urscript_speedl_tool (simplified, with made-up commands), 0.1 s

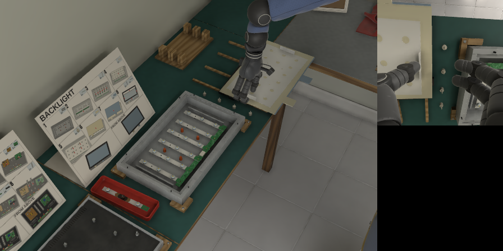R 228 1222 1290, -3 100 -6, -55 -7 -83, 61, tips 0 -50 177, 15 34 163, -15 33 161. Base. Camera 1304, 0 74 68, 100 0 0

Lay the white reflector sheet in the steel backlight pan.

speedl(in_tool([0.026, -0.120, 0.022, -0.02, 0.01, 0.01]), a=5)
rq_move(186)
set_thumb([0.000, 0.037, -0.052])
set_index([0.000, -0.026, 0.001])
set_middle([0.000, -0.046, 0.002])
set_base([0.000, 0.000, 0.00])
